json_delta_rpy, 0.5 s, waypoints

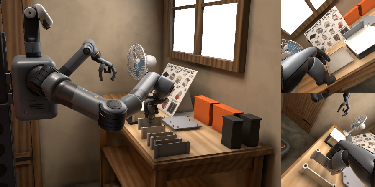R 549 -107 834, 0 8 -100, 1 100 8, 0, tips 16 41 123, 24 55 124, 6 54 124, -13 40 62. L 479 398 960, 0 0 -100, -100 0 0, 50, tips 17 -13 124, 27 -80 125, 6 -80 124, -13 -40 67. Base. Camera 0 -1383 1262, 36 91 -21, 93 -36 1

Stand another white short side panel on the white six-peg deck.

{"right": {"position": {"x": 2.0, "y": 13.1, "z": 112.4}, "thumb": {"thumb_x": 3.4, "thumb_y": 23.7, "thumb_z": -10.8}, "index": {"index_x": -1.0, "index_y": -12.3, "index_z": -5.1}, "middle": {"middle_x": 0.0, "middle_y": -10.9, "middle_z": -5.8}, "ring": {"ring_x": 0.0, "ring_y": 1.0, "ring_z": -4.4}}, "left": {"position": {"x": -0.1, "y": 0.0, "z": 0.0}, "thumb": {"thumb_x": -0.1, "thumb_y": 0.0, "thumb_z": 0.0}, "index": {"index_x": -0.1, "index_y": -0.2, "index_z": 0.0}, "middle": {"middle_x": 0.0, "middle_y": -0.3, "middle_z": 0.1}, "ring": {"ring_x": 0.0, "ring_y": 0.0, "ring_z": 0.1}}}
